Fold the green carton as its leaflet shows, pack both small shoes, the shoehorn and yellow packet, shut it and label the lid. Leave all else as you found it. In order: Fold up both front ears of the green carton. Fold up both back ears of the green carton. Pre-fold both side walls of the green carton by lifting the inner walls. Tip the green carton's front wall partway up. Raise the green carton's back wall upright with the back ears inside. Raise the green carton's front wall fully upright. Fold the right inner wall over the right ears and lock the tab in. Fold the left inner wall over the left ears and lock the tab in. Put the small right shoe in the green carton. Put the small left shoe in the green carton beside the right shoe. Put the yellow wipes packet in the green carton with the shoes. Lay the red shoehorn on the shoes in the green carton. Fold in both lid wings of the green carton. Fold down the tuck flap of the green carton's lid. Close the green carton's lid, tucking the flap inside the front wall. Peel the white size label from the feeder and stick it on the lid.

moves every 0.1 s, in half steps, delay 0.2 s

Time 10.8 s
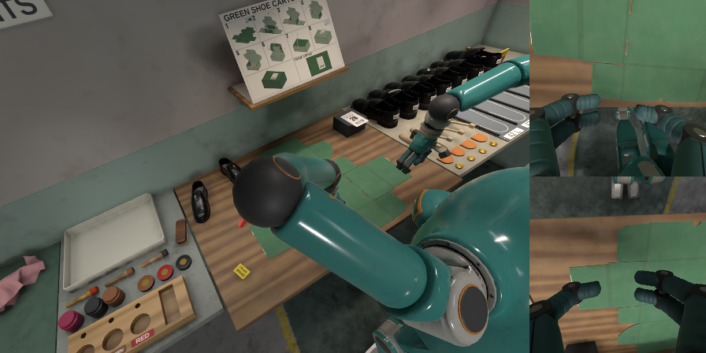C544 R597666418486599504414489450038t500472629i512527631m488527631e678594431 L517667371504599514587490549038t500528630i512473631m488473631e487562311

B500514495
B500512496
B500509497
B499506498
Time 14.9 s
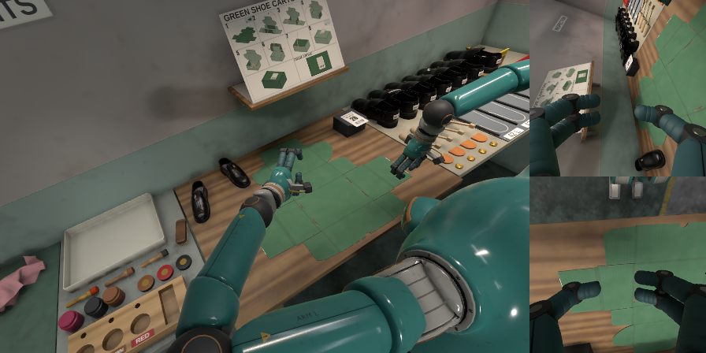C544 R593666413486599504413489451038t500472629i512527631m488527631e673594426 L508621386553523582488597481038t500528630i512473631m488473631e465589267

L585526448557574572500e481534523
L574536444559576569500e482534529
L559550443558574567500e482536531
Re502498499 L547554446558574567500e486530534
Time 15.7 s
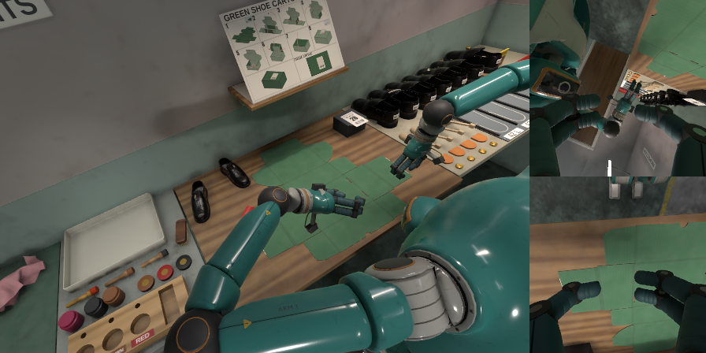C544 R593666413486599504413489451038t500472629i512527631m488527631e673594426 L535640363582551526459520589038t500528630i512473631m488473631e458603280

L483560481544566555500e493514542
L474558489538564551500e494512544
L467546498536562550500e495504541
L465544504531558548500e496506543
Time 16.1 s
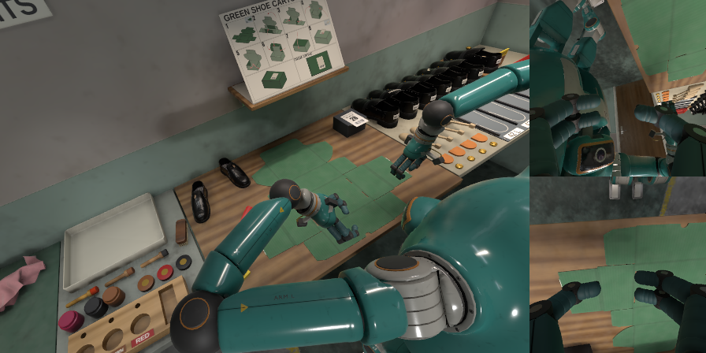C544 R593666413486599504413489451038t500472629i512527631m488527631e673594425 L532653358565576509508481598038t500528630i512473631m488473631e456606288

L463534509527552545500e498504538
L460526514524548542500e499502535
L462520518520544539500e498500531
L465514521519538535500e501500530
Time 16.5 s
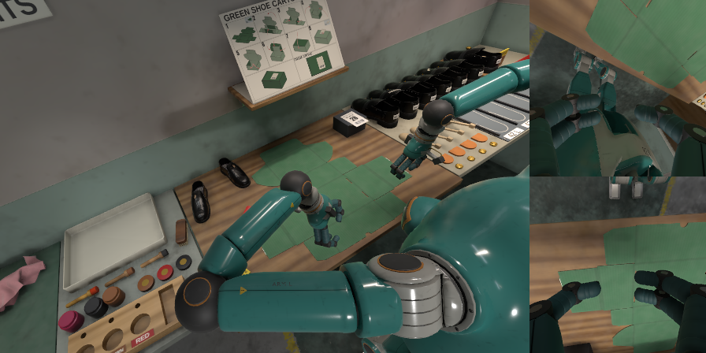C544 R593666413486599504413489451038t500472629i512527631m488527631e673594425 L523662360539592506554473580038t500528630i512473631m488473631e456607297

L470508521516534533500e501498528
L472504520514530529500
L475504517511526526500
L478500515509520522500
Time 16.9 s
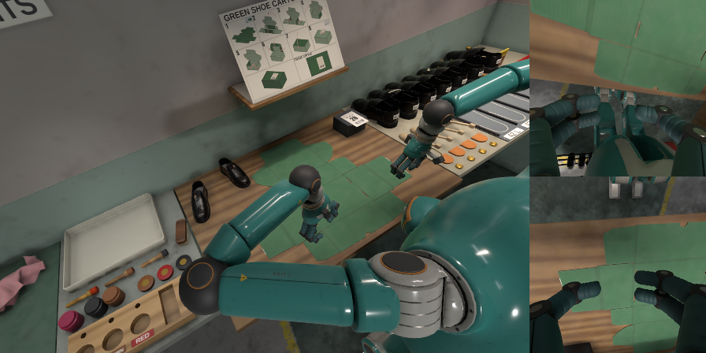C544 R593666413486599504413489451038t500472629i512527631m488527631e673594426 L516664364517598510578480559038t500528630i512473631m488473631e456607303

L484500513507514517500
L489498509505510511500
L493498505503508507500
L497500503
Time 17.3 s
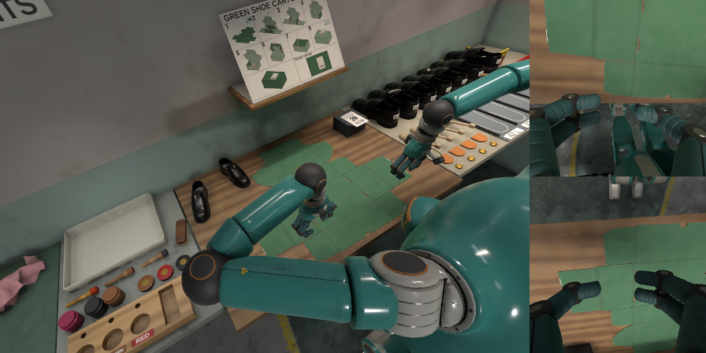C544 R593666413486599504413489451038t500472629i512527631m488527631e673594426 L512664367506599514587488548038t500528630i512473631m488473631e456607305

hold
hold
R500504500 L500506500
R501530497 L500534500
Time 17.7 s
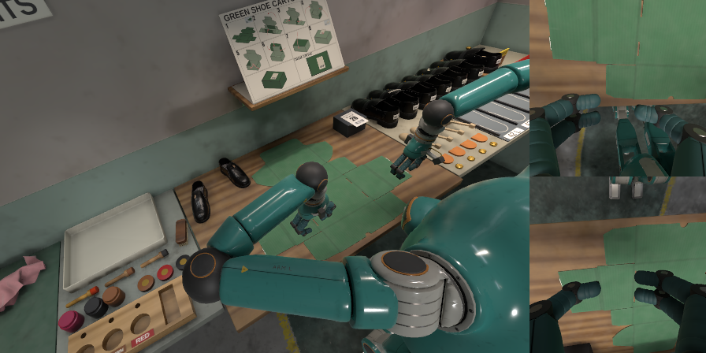C544 R593666413486599504413489451038t500472629i512527631m488527631e673594426 L511664368504599514588489547038t500528630i512473631m488473631e456607306

R501556497 L502564499
R501564497 L502574499
R501554497 L500566500
R501534497 L500540500
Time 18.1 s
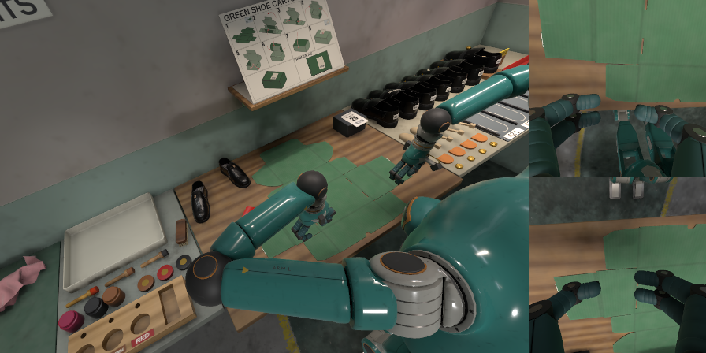C544 R593675413486599504413489451038t500472629i512527631m488527631e672599427 L511675368505599514588489547038t500528630i512473631m488473631e456613306

Le501500502
hold
hold
R503530501 L498530501
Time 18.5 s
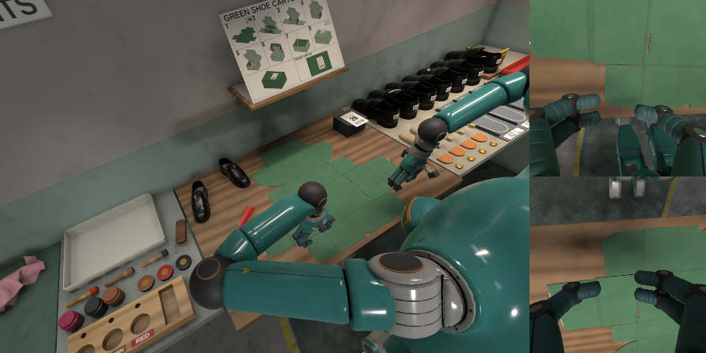C544 R593680413486599504413489451038t500472629i512527631m488527631e671602428 L511680368504599514588490547038t500528630i512473631m488473631e456615306

R503560501 L497560503
R504578500 L500578504
R503576503e489540505 L498576505
R503562501 L499562503
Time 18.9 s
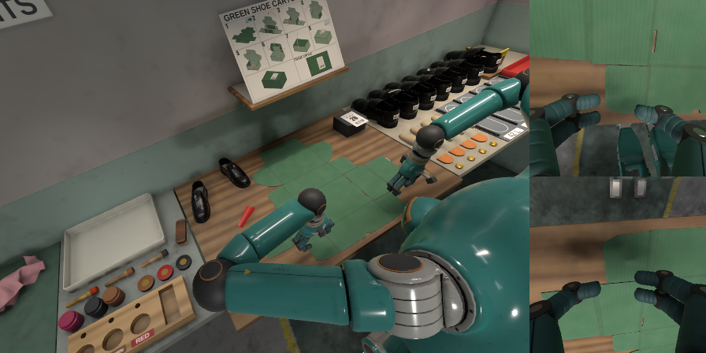C544 R593690413486599504413489451038t500472629i512527631m488527631e670608429 L511691368504599514588490547038t500528630i512473631m488473631e457622307

R503544501 L498544501
R502538499 L501536502
R500534500 L500534500
R500520500 L500520500
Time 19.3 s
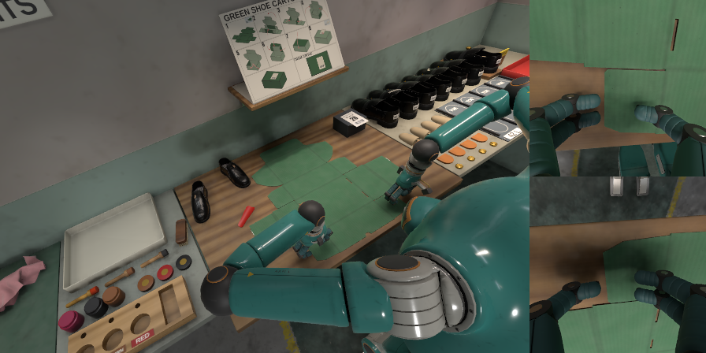C544 R594702413486599504413489451038t500472629i512527631m488527631e669615429 L511702369504599514588490546038t500528630i512473631m488473631e458628307

hold
hold
R490502496 L513502505
R480494489 L522494511
